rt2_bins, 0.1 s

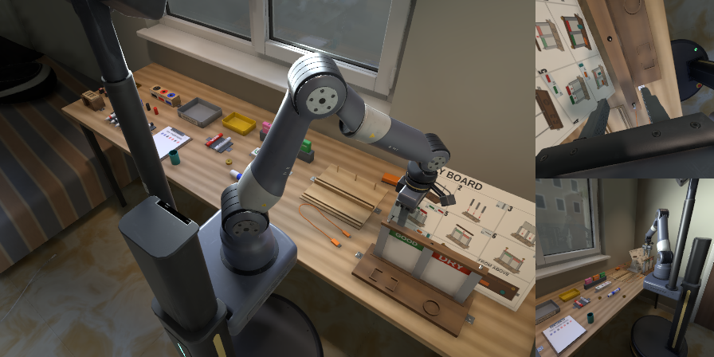R 364 -312 1016, 0 -1 -100, -100 5 0, 51. Base. Camera -342 -417 1792, 54 45 -71, 61 -79 -4

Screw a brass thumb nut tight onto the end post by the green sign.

0 130 151 126 129 128 125 136 128 128 128
